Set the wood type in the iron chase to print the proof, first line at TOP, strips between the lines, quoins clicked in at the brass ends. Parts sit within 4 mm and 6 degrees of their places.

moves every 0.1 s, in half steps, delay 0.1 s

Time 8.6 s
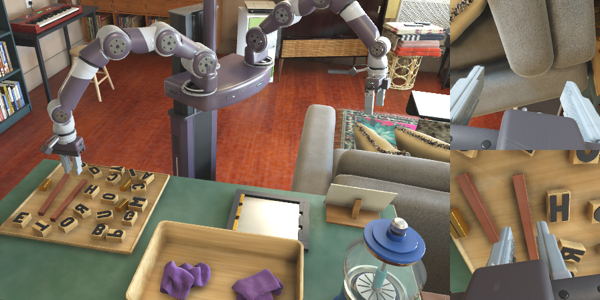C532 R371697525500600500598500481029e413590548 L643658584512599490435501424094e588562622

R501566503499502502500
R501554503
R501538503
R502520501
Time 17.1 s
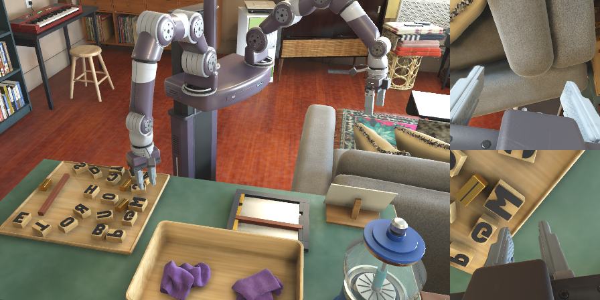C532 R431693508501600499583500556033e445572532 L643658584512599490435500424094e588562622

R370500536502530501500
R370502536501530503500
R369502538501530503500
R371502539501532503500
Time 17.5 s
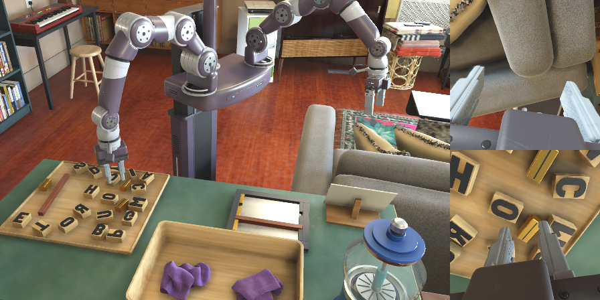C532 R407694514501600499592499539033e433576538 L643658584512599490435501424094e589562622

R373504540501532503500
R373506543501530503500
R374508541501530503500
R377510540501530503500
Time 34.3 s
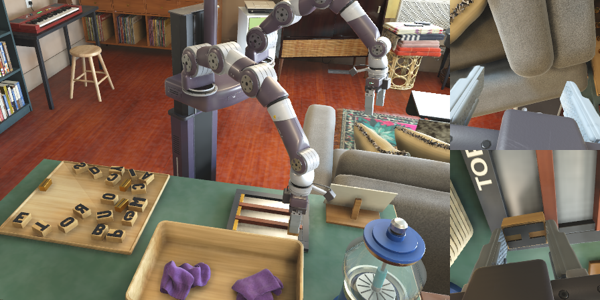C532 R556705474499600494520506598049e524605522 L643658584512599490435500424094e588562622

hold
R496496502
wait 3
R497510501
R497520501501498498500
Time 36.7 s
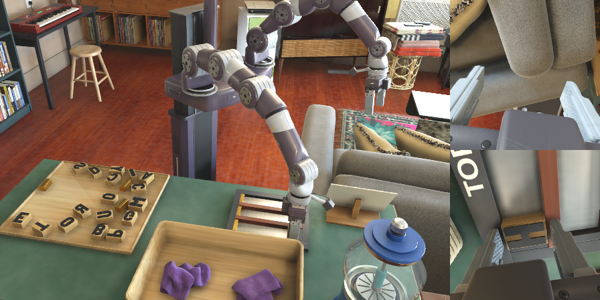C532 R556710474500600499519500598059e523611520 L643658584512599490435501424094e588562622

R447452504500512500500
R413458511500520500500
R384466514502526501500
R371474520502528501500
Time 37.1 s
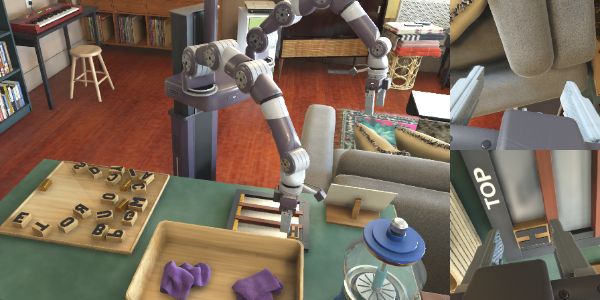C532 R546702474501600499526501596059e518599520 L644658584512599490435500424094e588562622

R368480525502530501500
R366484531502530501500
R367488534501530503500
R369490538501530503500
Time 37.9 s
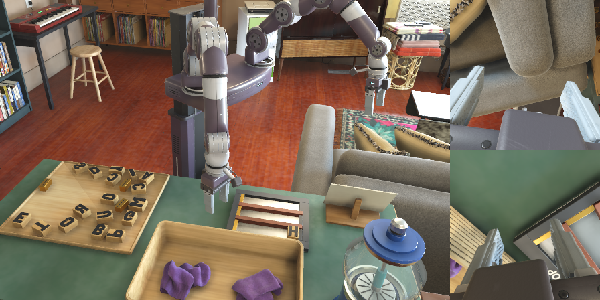C532 R492696487501600499564500577059e487577520 L643658584512599490435500424094e588562622

R375498558501532503500e418482509 Le500502500
R379500563501532503500
R380502566502532501500
R381504571502532501500
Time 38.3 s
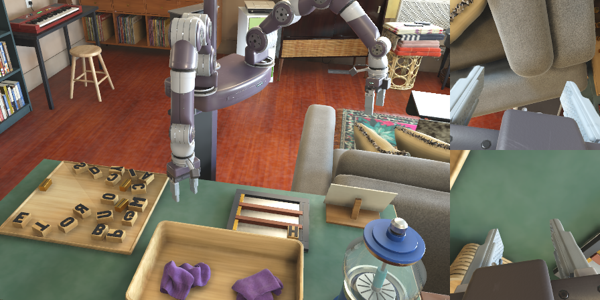C532 R466696499501600499581500559059e469573523 L643658584512599490435500424094e588562622

R383504572501534503500
R388508576501534503500
R395512575502532501500
R408516570502530501500
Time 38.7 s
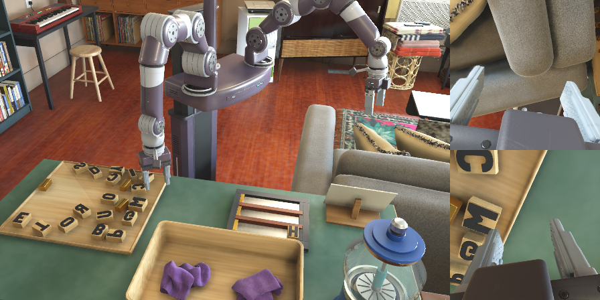C532 R442697513501600499592500538059e450573530 L643658584512599490435500424094e588562622

R426520560501524503500
R449522543501516503500
R472522525502510501500
R487516513
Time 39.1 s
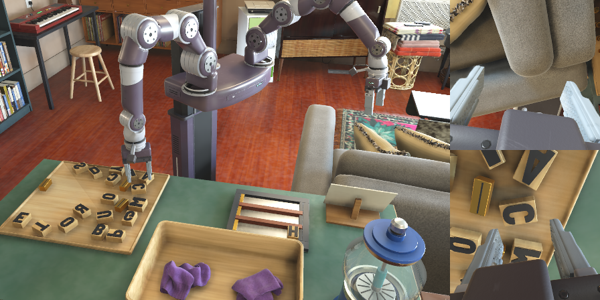C532 R427701525501600499598500522059e437576537 L643658584512599490435500424094e588563622

hold
hold
hold
hold
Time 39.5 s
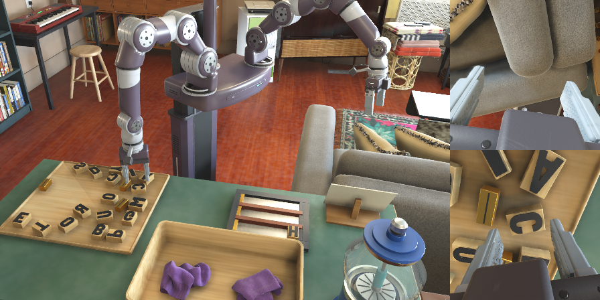C532 R425704527500600500598500520059e435578537 L643658584512599491435501424094e588563622

hold
R501500503
hold
hold
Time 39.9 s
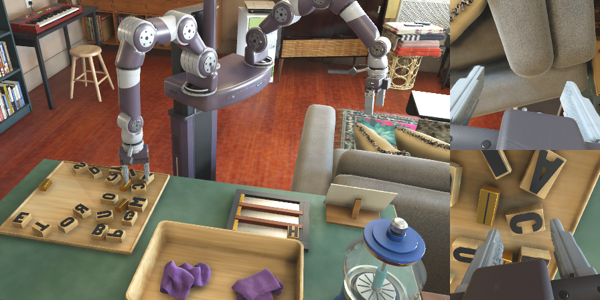C532 R425704527500600500598500520059e435579537 L643658584512599491435501424094e588563622

hold
R503516499499500502500
R504532498
R504534498
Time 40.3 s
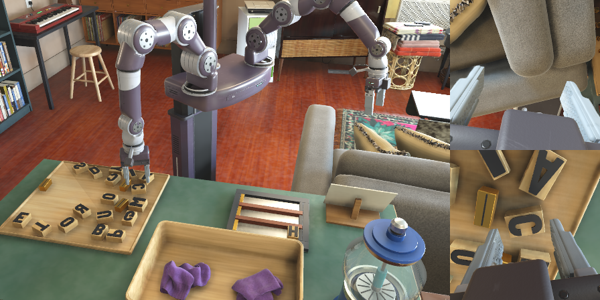C532 R426707526500600500598500520059e434582536 L643658584512599490435501424094e588563622

R502526501
R499516502
R498506503499500502481
hold
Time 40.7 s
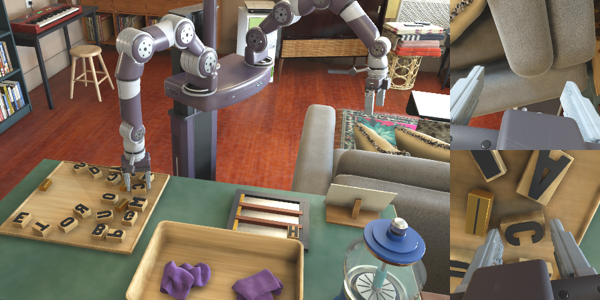C532 R426712526500600500598500520059e434586534 L643658583512599491435501424094e588563622

R501498503500500500500
hold
R501496503
R501478503
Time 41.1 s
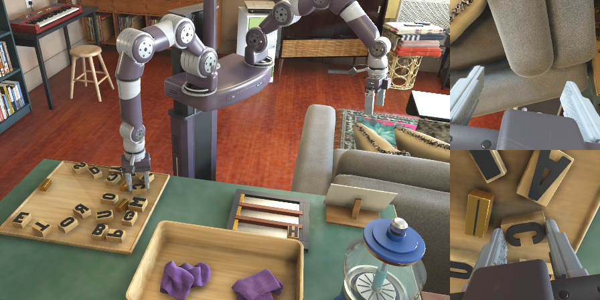C532 R426712526500600500598500520049e434586535 L643658584512599491435501424094e588563622

R503458499
R514448490500494500500
R531450477500488500500
R560458458498478499500
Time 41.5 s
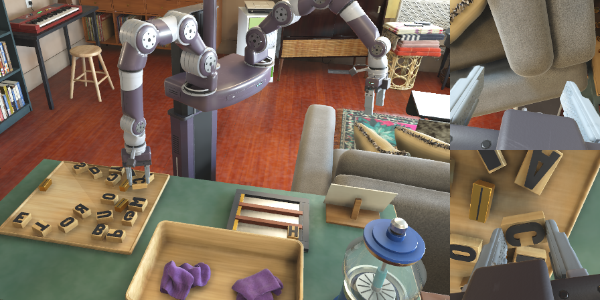C532 R428703524499600500597501523049e436579536 L643658584512599490435501424094e588563622

R586468439498470499500
R602476430498466499500
R609482430498466499500
R611486433498466499500
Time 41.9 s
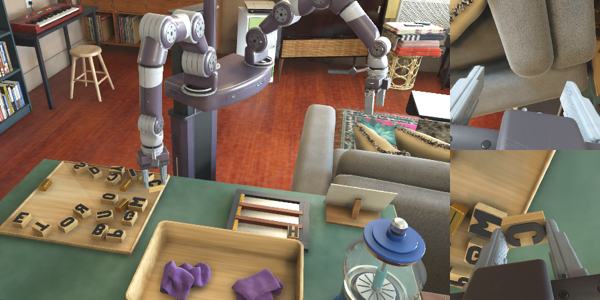C532 R446697511499600499590502543049e451573530 L643658583512599491435501424094e588562622

R615490436498466499500
R615492438497466498500
R618496442497466498500
R620498446498466499500
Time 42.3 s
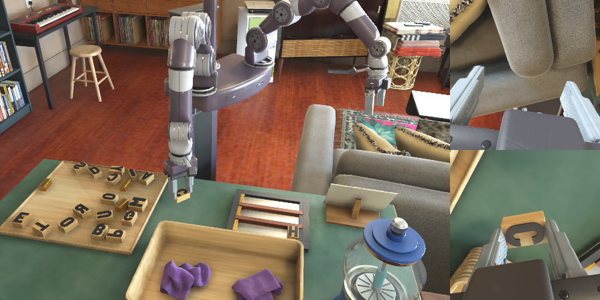C532 R469696498498600498577503563049e470573524 L643658584512599491435501424094e588562622

R623498448498466499500
R624498454497468498500
R624500458497468498500
R625504464498468499500
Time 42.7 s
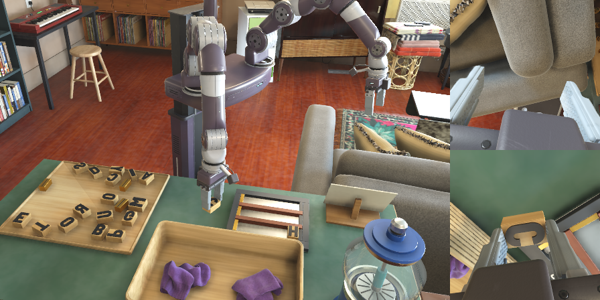C532 R495695487498600496560504580049e488576521 L643658583512599491435501424094e588562622

R626506466498468499500
R628506470498468499500
R629508473497468501500
R623512479497470501500
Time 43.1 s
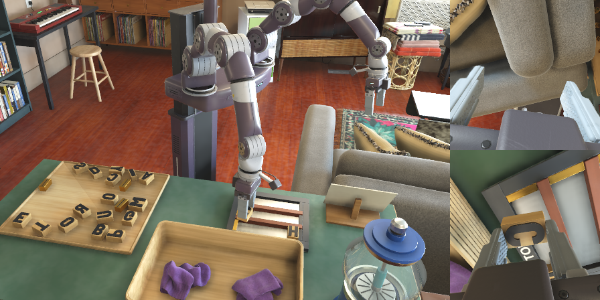C532 R521697479498600496540505592049e504583520 L643658584512599491435501424094e588562622

R618516483498472499500
R597520489498478499500
R573524494498482499500
R540526497
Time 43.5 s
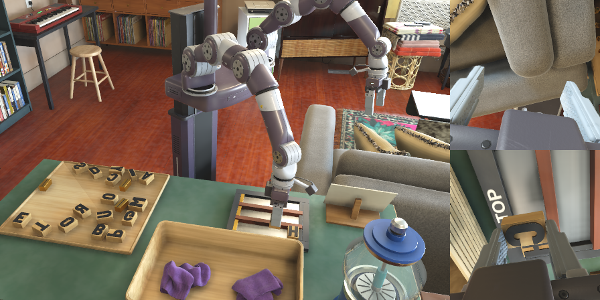C532 R544701476498600495523506597049e517594521 L643658584512599490435501424094e588562622

R514524500
R502514501
R499504502498498499500
hold
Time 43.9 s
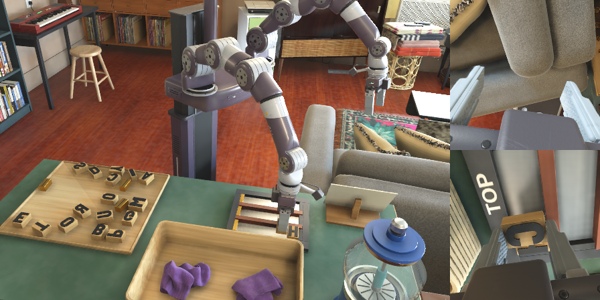C532 R547705475499600494520506598049e520600521 L643658584512599490435501424094e588562622

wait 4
R497498501
hold
hold
hold
R500508504
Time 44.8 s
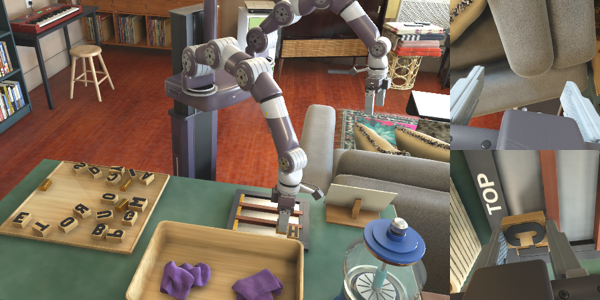C532 R547705475499600494519506598049e520600521 L643658584512599490435501424094e588562622

R501518506501502498500
R503516507
R503506507501500498500
R501510506506500499500
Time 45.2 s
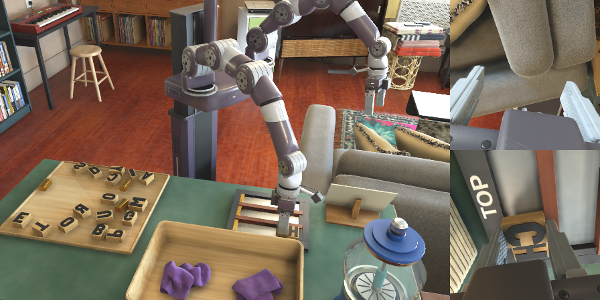C532 R548708476499600494520506598049e520602521 L643658584512599490435501424094e588562622

R499518502511500498500
R502518501
R504510500
hold
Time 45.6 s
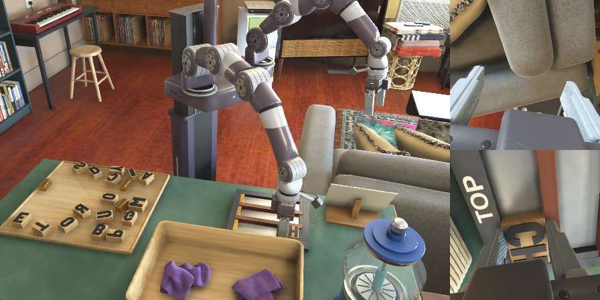C532 R548711476500600500520500598049e520607519 L643658583512599490435501424094e588562622

hold
hold
R502498501500500500510
hold
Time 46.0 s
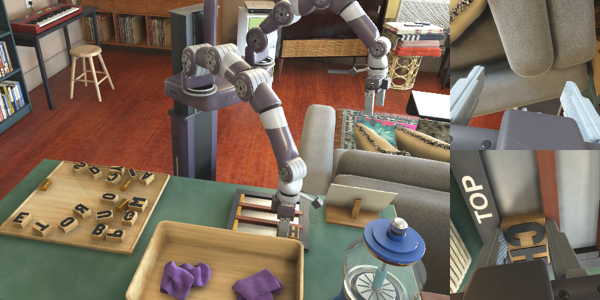C532 R548711476500600500520500598049e520608519 L643658584512599490435501424094e588562622

hold
hold
R498494503
R496476502
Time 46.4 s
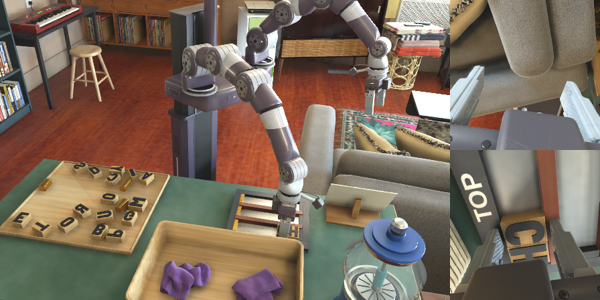C532 R549711475500600500520500598059e520608519 L643658584512599490435500424094e588562622

R491458504500498500505
R461452506500492500500
R427456510500486500500
R393464512500480500500
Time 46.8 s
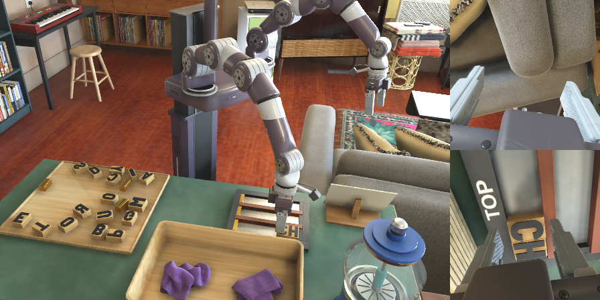C532 R541703476500600499514501599059e516596519 L644658584512599490435500424094e588562622

R372472515500476500500
R362480519502472501500
R361484518502472501500
R361486518502472501500
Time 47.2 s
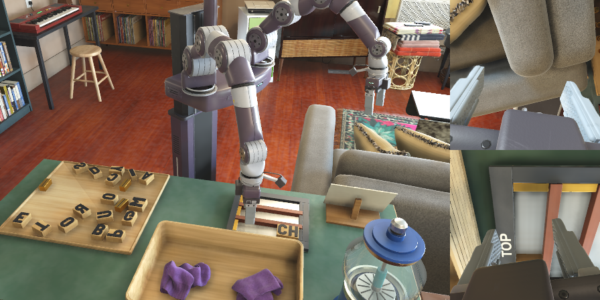C532 R517699479501600499498501600064e504586519 L643658584512599490435500424094e588562622

R361488518501472503500
R359492520501474503500
R359494520501474503500
R361494518502472501500
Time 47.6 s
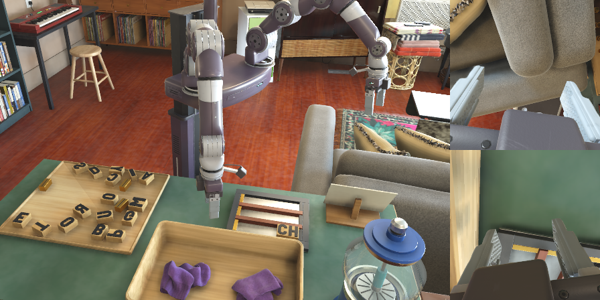C532 R488697483501600499478501598064e486580518 L643658584512599490435500424094e588562622

R361496518502472501500
R359498520501472503500
R359498520501472503500
R361498518499472502500
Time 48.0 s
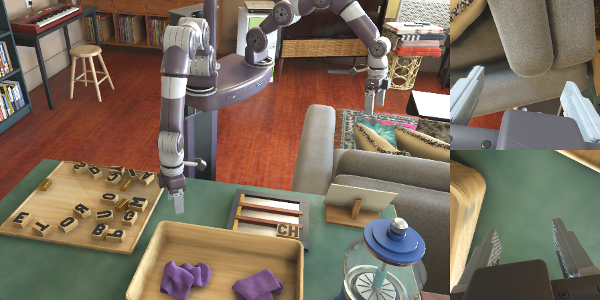C532 R459696486501600500459501591064e467578519 L643658584512599490435500424094e588562622

R359500517499474502500
R359504520501474503500
R361504518501472503500
R361506518501472503500
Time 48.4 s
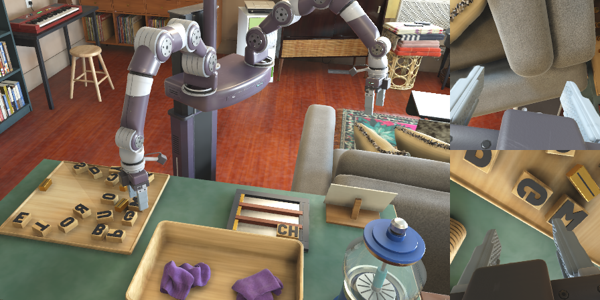C532 R430697490502600500442501581064e449581523 L643658584512599490435500424094e588562622

R361508518498472503500
R362510519498474503500
R369512519501474503500
R388516516501478503500
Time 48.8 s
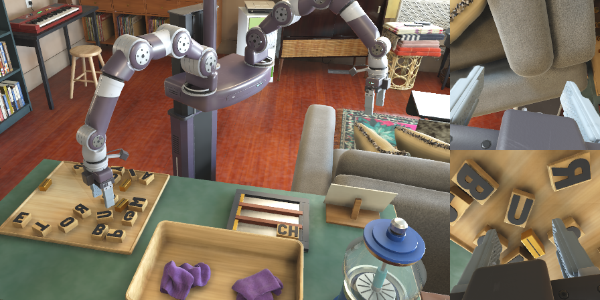C532 R401699493501600500427501568064e432588528 L643658584512599490435501424094e588562622

R411520512499482502500
R442522508499490502500
R470520507501496503500
R488512504
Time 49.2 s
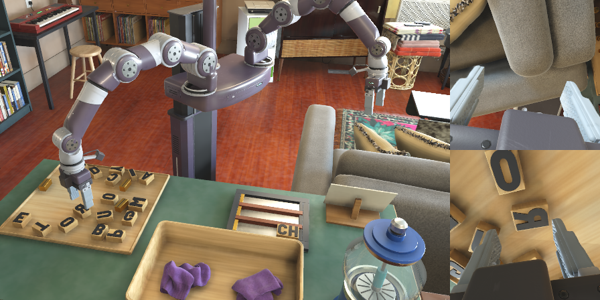C532 R386703495502600500420501560064e423599531 L643658584512599490435501424094e588563622

R498504503499498502500
hold
hold
R496512502499500502496
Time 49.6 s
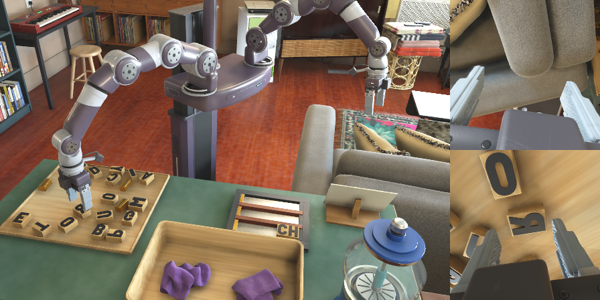C532 R385705495501600500419501559064e422601531 L643658584512599490435501424094e588563622

R495528504
R497532505
R498524503
R499512502
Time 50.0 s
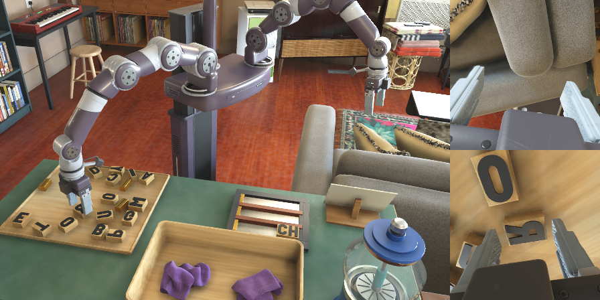C532 R384710495500600500419500559064e421605531 L643658584512599491435501424094e588563622

R501504503499500502480
hold
R501500503
hold
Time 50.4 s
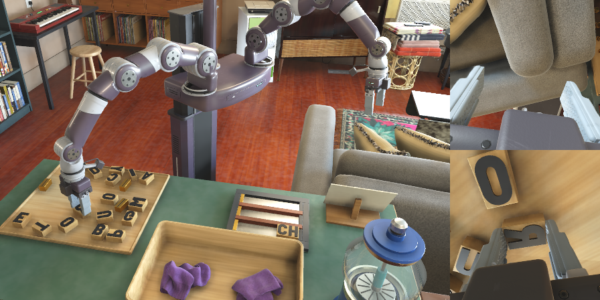C532 R384711496500600500419500559049e421607531 L643658584512599490435501424094e588563622

R501496503
R501478503
R504456500500498500500
R522448500500490500500
R547452497500482500500
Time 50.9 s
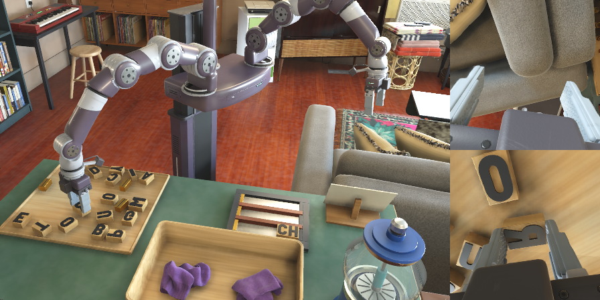C532 R385706495499600499419500558049e423600531 L643658583512599491435501424094e588563622

R584460492500470500500
R613468487501458498500
R632476487501452498500
R636482487498450499500
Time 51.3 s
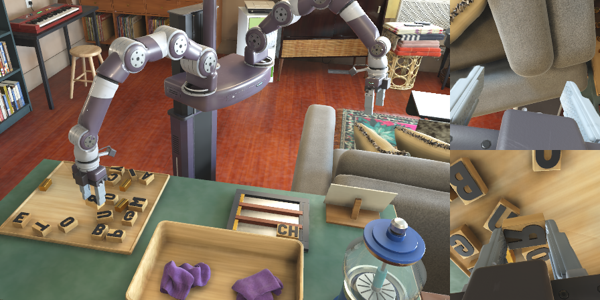C532 R400699493499600499409499540049e431589529 L643658584512599490435501424094e588563622

R636486487498450499500
R636490487499448497500
R636492487499448497500
R637492486498450499500
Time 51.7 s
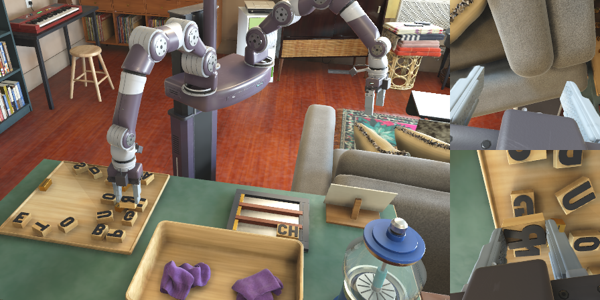C532 R429696490499600498400499505049e447581524 L643658584512599491435501424094e588562622

R637494486500450500500
R637496486500448500500
R637498486498448499500
R637498486498450499500
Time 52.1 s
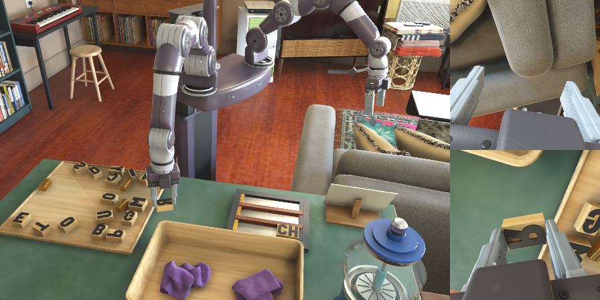C532 R458696486498600498405498468049e465577521 L643658584512599491435501424094e588562622

R637498486498450499500
R637500486498448499500
R637502486498448499500
R637504486497448501500
